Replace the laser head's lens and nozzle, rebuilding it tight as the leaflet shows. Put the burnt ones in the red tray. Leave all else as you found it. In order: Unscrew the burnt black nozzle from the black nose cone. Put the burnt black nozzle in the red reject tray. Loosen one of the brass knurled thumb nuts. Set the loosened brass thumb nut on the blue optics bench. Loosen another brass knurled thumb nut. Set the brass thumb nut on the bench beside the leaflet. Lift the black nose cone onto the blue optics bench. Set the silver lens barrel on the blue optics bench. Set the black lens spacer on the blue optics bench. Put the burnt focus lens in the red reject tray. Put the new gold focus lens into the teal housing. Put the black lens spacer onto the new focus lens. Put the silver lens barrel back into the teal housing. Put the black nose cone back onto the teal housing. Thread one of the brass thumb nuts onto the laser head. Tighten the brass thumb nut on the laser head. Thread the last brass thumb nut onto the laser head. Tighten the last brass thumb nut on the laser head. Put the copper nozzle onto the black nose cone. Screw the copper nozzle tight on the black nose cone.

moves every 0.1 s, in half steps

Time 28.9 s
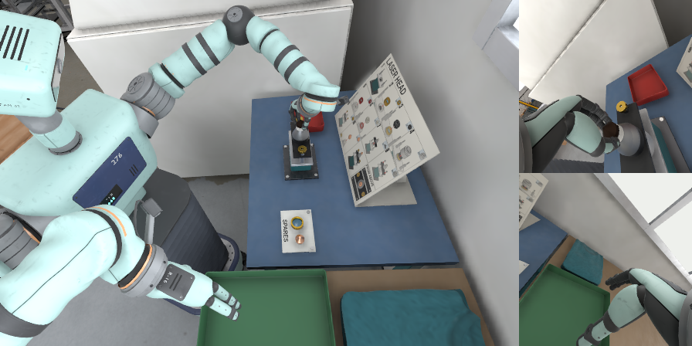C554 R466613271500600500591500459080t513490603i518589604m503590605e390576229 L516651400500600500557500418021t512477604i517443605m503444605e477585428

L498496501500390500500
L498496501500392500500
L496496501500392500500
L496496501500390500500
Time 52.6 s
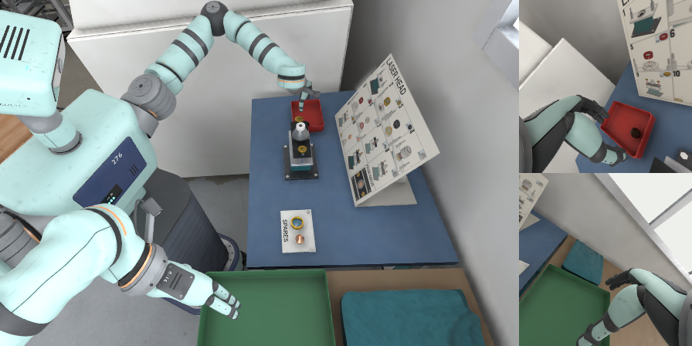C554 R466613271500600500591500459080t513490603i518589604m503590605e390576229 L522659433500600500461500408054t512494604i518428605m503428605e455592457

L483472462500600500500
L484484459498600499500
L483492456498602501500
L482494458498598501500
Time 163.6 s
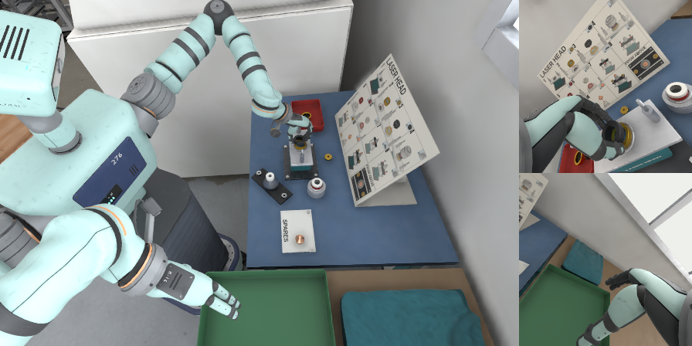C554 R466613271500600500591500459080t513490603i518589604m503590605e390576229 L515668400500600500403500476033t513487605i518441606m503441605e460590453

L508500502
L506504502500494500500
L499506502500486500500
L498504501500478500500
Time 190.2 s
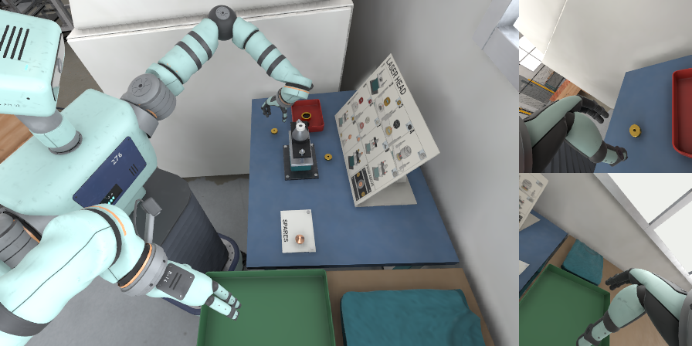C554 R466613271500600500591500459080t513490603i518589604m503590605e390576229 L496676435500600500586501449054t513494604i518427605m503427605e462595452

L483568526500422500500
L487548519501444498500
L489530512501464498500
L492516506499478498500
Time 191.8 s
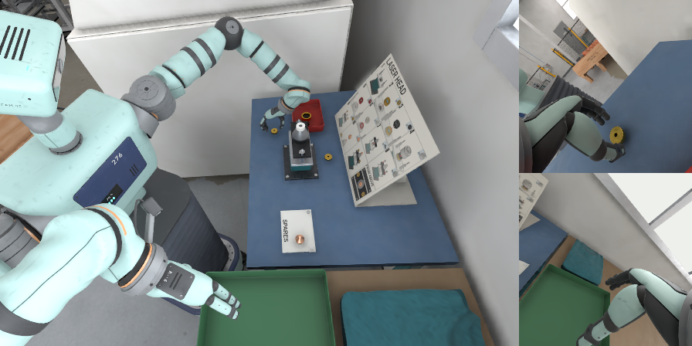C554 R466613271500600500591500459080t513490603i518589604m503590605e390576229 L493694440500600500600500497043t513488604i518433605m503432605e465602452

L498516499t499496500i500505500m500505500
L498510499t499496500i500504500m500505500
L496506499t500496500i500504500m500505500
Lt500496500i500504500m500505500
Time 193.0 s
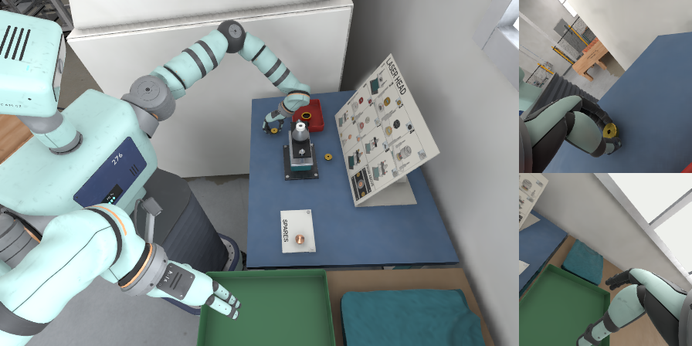C554 R466613271500600500591500459080t513490603i518589604m503590605e390576229 L493697440500600500600500498022t513479604i518444605m503444605e466604451

L496482499500498500500t501484496i499510497m501506498
L499468498500492500500m501507498
L502452494500480500500
L510434484500456500500
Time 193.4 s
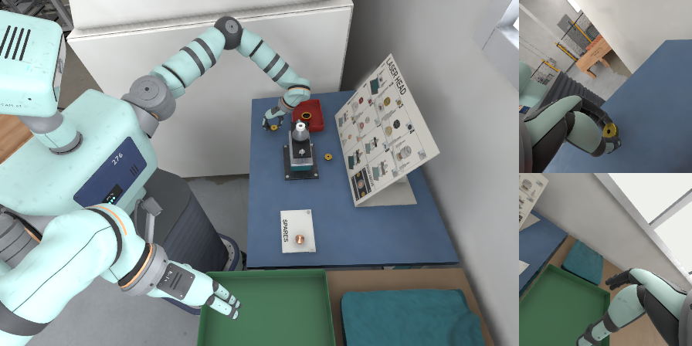C554 R466613271500600500591500459080t513490603i518589604m503590605e390576229 L493691439500600500600500506021t513478604i517444605m503445605e463601453

L521418475500432500500
L529412466500418500500
L535412462500410500500
L537412460498406501500
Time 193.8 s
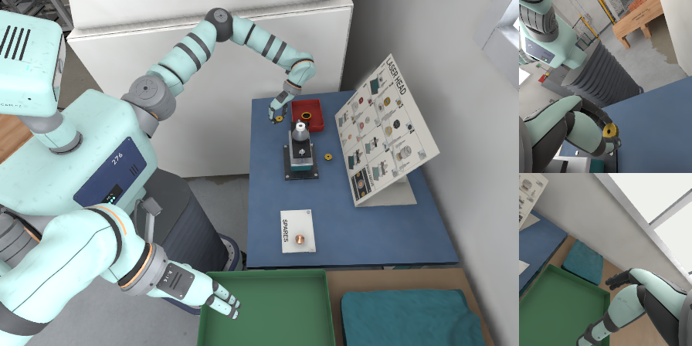C554 R466613271500600500591500459080t513490603i518589604m503590605e390576229 L500673433500600501580499560021t513478604i517444605m503445605e457596457

L538414458498404499500
L539422454500400500500
L542432451498400499500
L541452453498406499500
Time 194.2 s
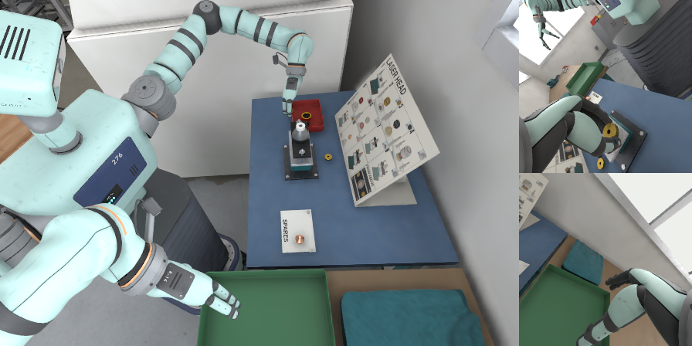C554 R466613271500600500591500459080t513490603i518589604m503590605e390576229 L509657423499600501518499598021t513478604i517444605m503445605e449592461

L535476460499416498500
L524498471499438498500
L513510483497460497500
L504514491499478498500
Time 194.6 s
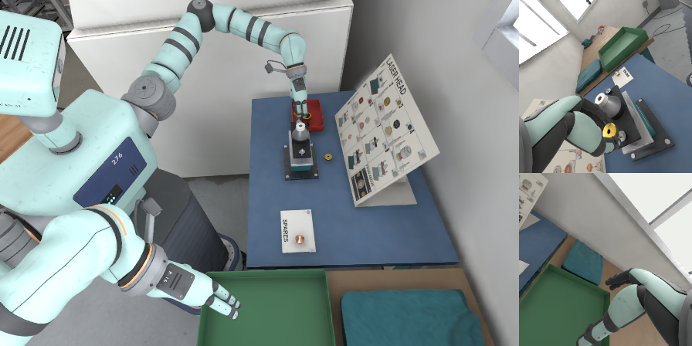C554 R466613271500600500591500459080t513490603i518589604m503590605e390576229 L515656417499600501471499596021t513478604i517444605m503445605e445591463

L501510496500488500500
L499504498
L497500497499498498500
hold
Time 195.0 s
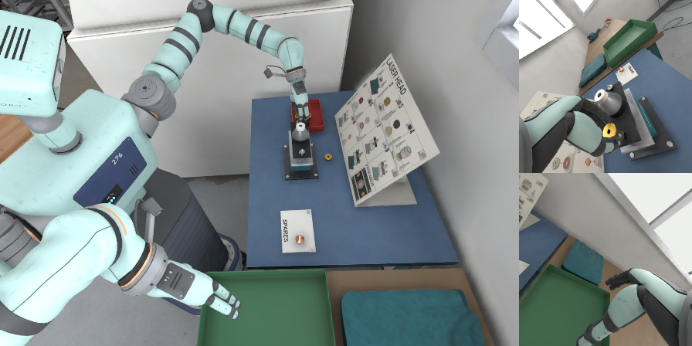C554 R466613271500600500591500459080t513490603i518589604m503590605e390576229 L516658416500600500465500594021t513478604i517444605m503445605e445591463

hold
L498498499
L497500497t500484496i500510498
hold
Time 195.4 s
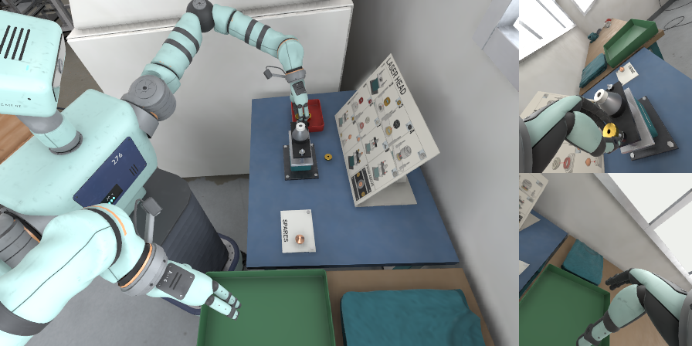C554 R466613271500600500591500459080t513490603i518589604m503590605e390576229 L515658416500600500465500594021t513478604i517444605m503445605e445591463

L496498499502502501500
hold
L498496499500500500500
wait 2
L498498499
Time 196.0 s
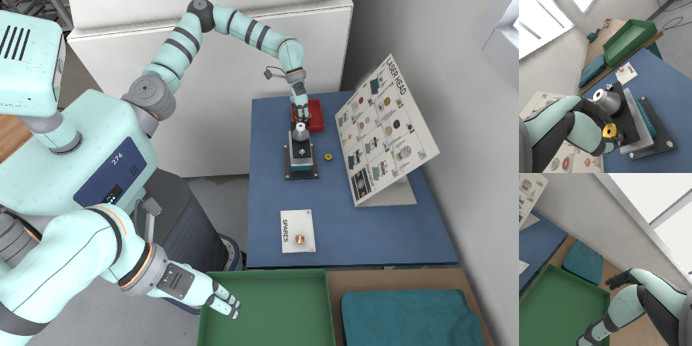C554 R466613271500600500591500459080t513490603i518589604m503590605e390576229 L515659416500600500466500594021t513478605i518445605m503445605e445591463

L498502499
L497504497
L497504497
L498504499
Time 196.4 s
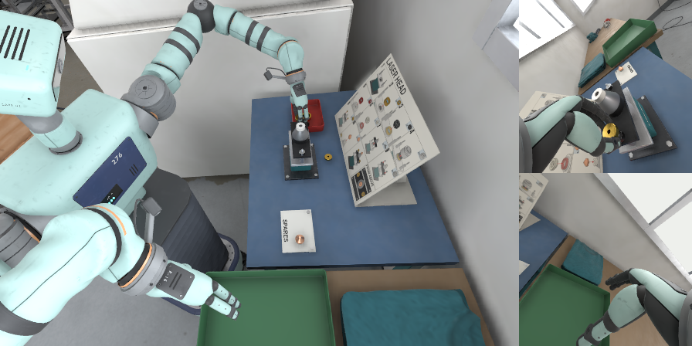C554 R466613271500600500591500459080t513490603i518589604m503590605e390576229 L515660416500600500466500594021t513479605i518445605m503445605e446592463

L498504499
L499502498
L499500498
hold
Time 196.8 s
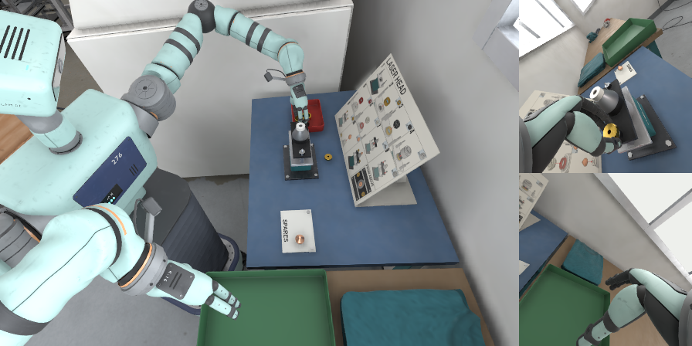C554 R466613271500600500591500459080t513490603i518589604m503590605e390576229 L515661416500600500466500594021t513479605i518445605m504446605e446592463

hold
hold
L499498498500510500500
L498498499500526500500
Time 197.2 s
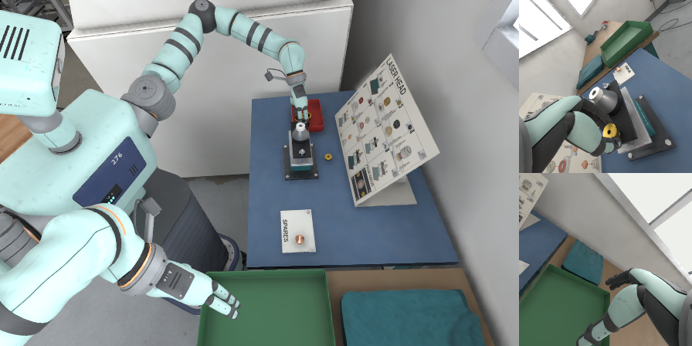C554 R466613271500600500591500459080t513490603i518589604m503590605e390576229 L515661416500600500471500596021t513479605i518445605m503446605e447592462

L498498499500544500500
L499498498500564500500
L498498499500586500500
L496498499500602500500
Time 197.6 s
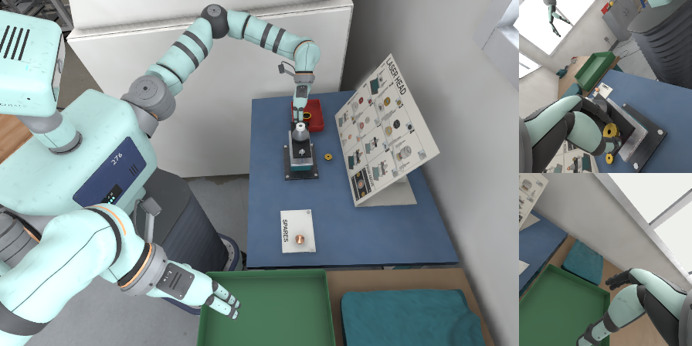C554 R466613271500600500591500459080t513490603i518589604m503590605e390576229 L515661416500600500525500597021t513479605i518445605m503446605e456595458

L497498497500608500500
L499498498502610501500e571514436
L497498497502610501500
L497498497502610501500
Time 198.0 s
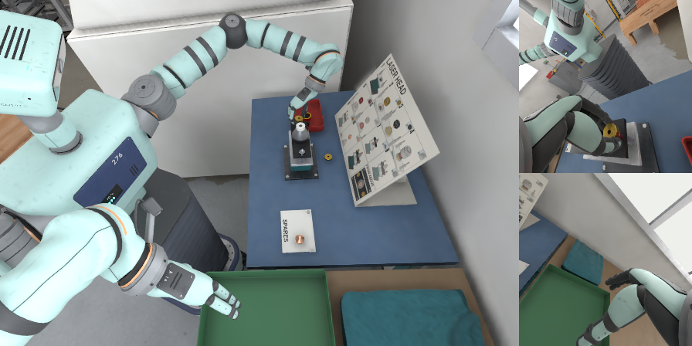C554 R466613271500600500591500459080t513490603i518589604m503590605e390576229 L515661417501600500588500547021t514479605i518445605m503446605e469598446

L499498498502610501500
L498498499502610501500
L496498499502612501500e520470456
L497498497502610501500
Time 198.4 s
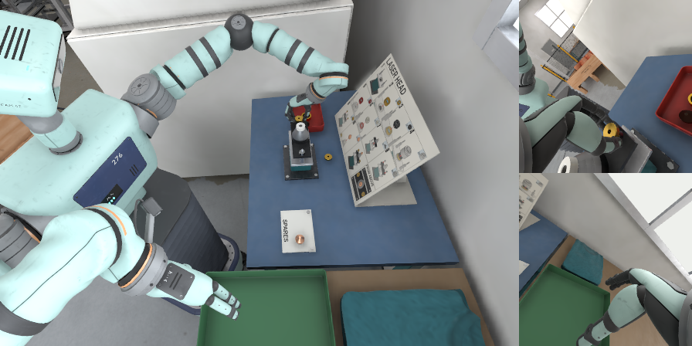C554 R466613271500600500591500459080t513490603i518589604m503590605e390576229 L515661417501600500594499467021t514479605i518445605m504446605e475594436

L499496498502610501500
L498498499502612501500
L498498499502610501500t498483495m500504498
L498498499502610501500
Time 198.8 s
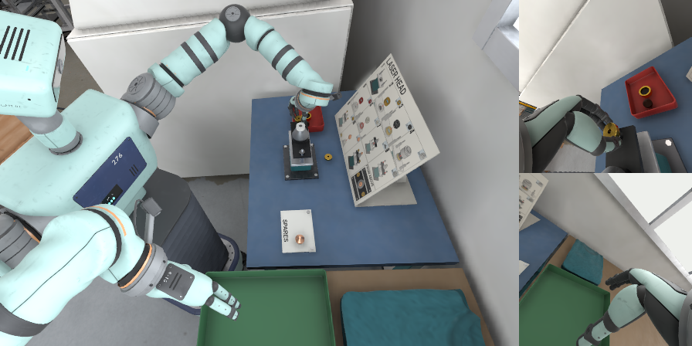C554 R466613271500600500591500459080t513490603i518589604m503590605e390576229 L516661417500600500539500408021t514479605i518445605m503445605e473587436

L498498499500610500500
L496498499499610502500
L496498499499610502500
L496498499500610500500
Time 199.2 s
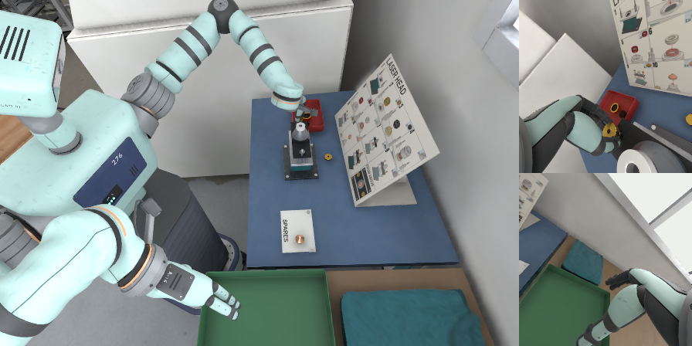C554 R466613271500600500591500459080t513490603i518589604m503590605e390576229 L516661416499600500458500409021t513478605i518445605m503445605e465585446

L496498499500610500500
L496498499500610500500
L498498499498612499500
L498498499498610499500
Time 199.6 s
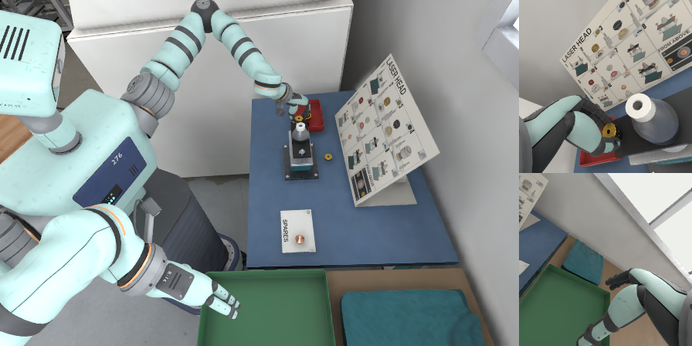C554 R466613271500600500591500459080t513490603i518589604m503590605e390576229 L516661416499600501405499470021t512478605i518445605m503445605e449591461

L496498499498610499500
L496498499498604499500
L498496501498564499500
L499496502499522498500
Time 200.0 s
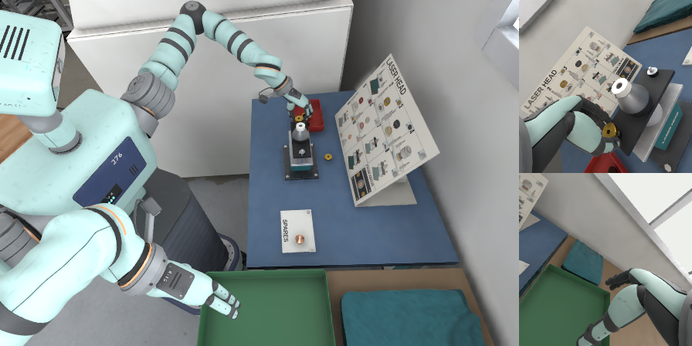C554 R466613271500600500591500459080t513490603i518589604m503590605e390576229 L516661416499600501404499528021t512478605i518445605m503444605e438594467

hold
hold
Lt500488497i500507498m500505499
L500496500500498500500t500496499i500503499m500502499
L500496500500494500500t500501500i500499500m500499500
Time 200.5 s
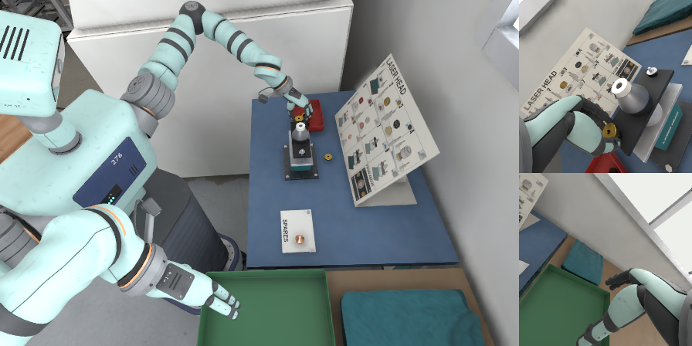C554 R466613271500600500591500459080t513490603i518589604m503590605e390576229 L516661416500600500404500528022t512479605i518445605m503445605e438594467

L498498499500488500500t500501500i500498500m500498500
L496498499500460500500t500501500i500498500m500497500
L496498499500430500500t500501500i500497500m500497500
L498496499500408500500t500505500i499494500m500495500
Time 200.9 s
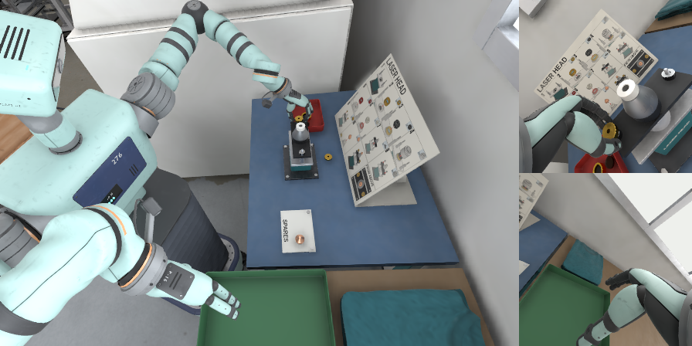C554 R466613271500600500591500459080t513490603i518589604m503590605e390576229 L516661416499600500400499499027t512481605i518442605m503442605e441593465

L499496498501396498500t500504500
L499496498502392499500
L496496499502390501500i500499500m501498500e586478432
L496496499502388501500
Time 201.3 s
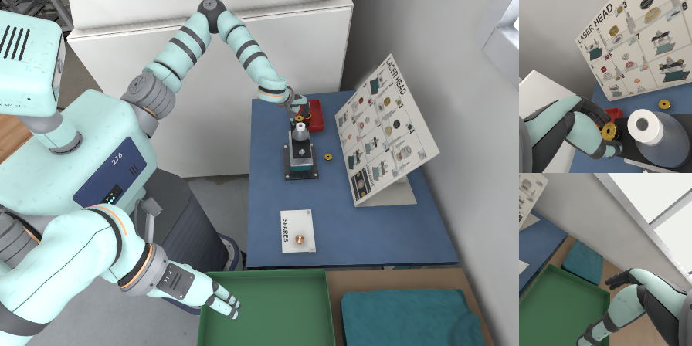C554 R466613271500600500591500459080t513490603i518589604m503590605e390576229 L516661416500600499431499427035t512485605i517437606m503438605e457589455

L496496499502388501500
L496496499502390501500
L496496499502390501500
L496496499502390501500
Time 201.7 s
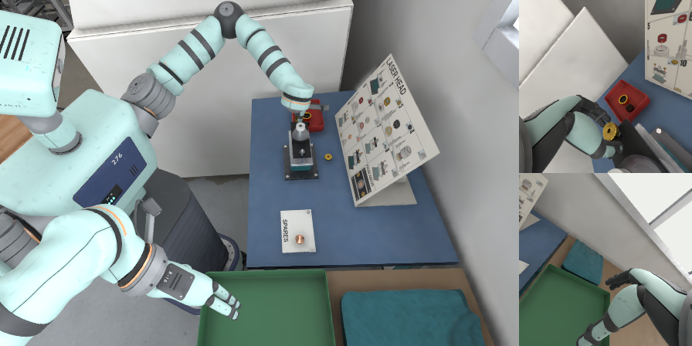C554 R466613271500600500591500459080t513490603i518589604m503590605e390576229 L516661416500600500509500400035t512485605i518437606m504437605e470588442

L496496499502390501500
L496498499500392500500
L496498499500392500500
L498496499500392500500
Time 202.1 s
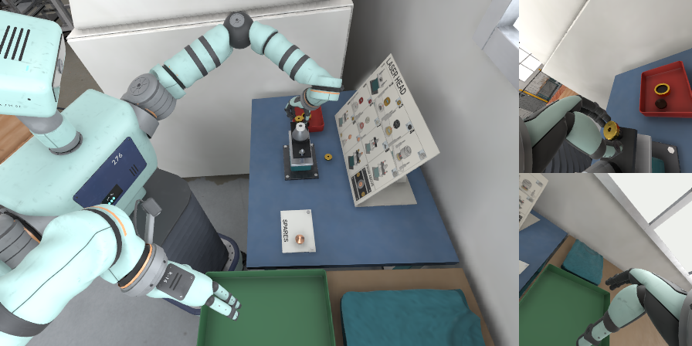C554 R466613271500600500591500459080t513490603i518589604m503590605e390576229 L516661416500600500580500440035t512485605i518437606m504437605e475593436

L498496501500392500500
L496498501500392500500
L496498501498392499500
L496496501499392498500e477518541
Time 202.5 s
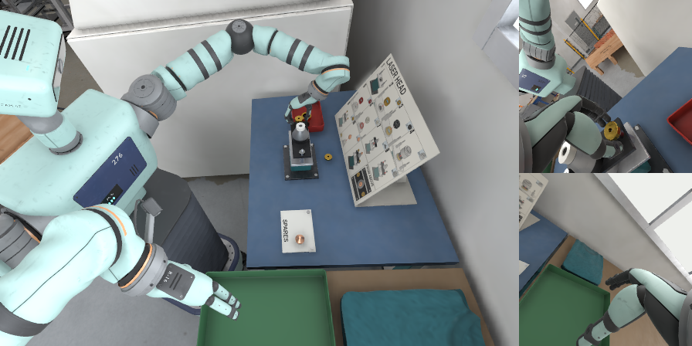C554 R466613271500600500591500459080t513490603i518589604m503590605e390576229 L516661416499600500598500519035t512485605i518437606m504437605e473599441

L498496501501392498500
L496496499501392498500
L496496501499392498500
L496496501499392498500
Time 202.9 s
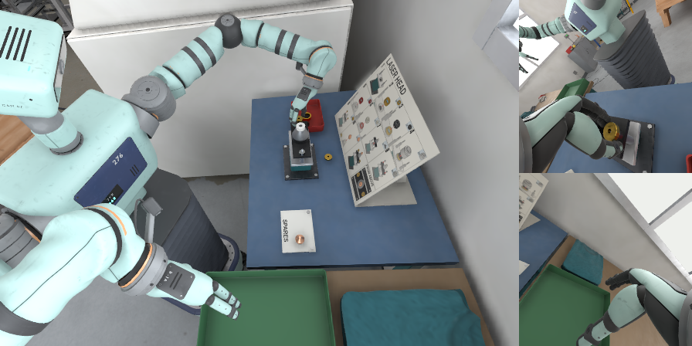C554 R466613271500600500591500459080t513490603i518589604m503590605e390576229 L516661416499600501553499585035t512485605i518437606m504437605e463599453

L496496499499392498500
L496496499499390498500
L496494499499398498500
L497494497497438495500
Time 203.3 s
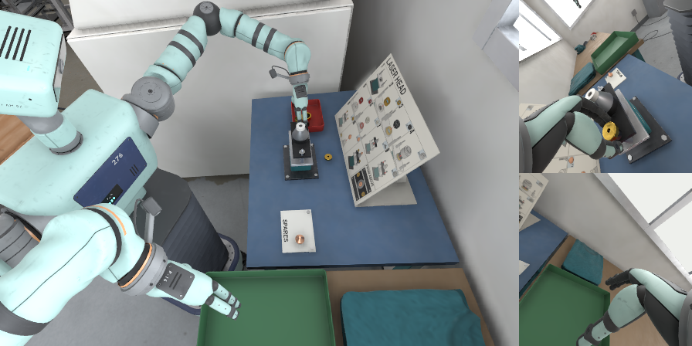C554 R466613271500600500591500459080t513490603i518589604m503590605e390576229 L516661417498600501474499597035t512485605i518437606m504437605e448593462

L497496497499478496500
hold
hold
hold
